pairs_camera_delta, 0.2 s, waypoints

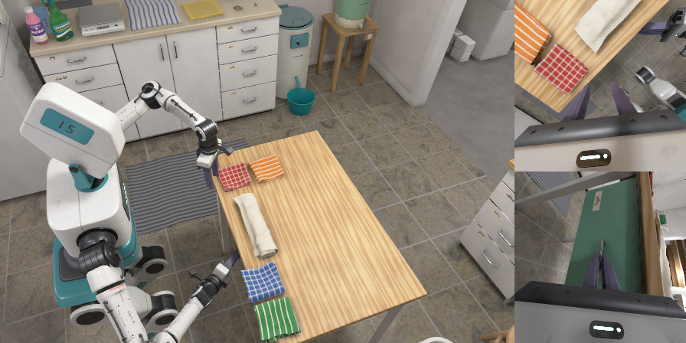R -80 331 1570, 45 -42 79, 38 -71 -60, 9. L -174 31 1531, 0 66 75, -30 71 -63, 51. Base. Camera 2077, 1 -66 -75

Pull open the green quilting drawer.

R: position x=-3 y=+1 z=-1 rotation rx=+0.1 ry=+0.0 rz=+0.1 grip=-9 | base forward=+0 left=+0 turn_left=+0.0
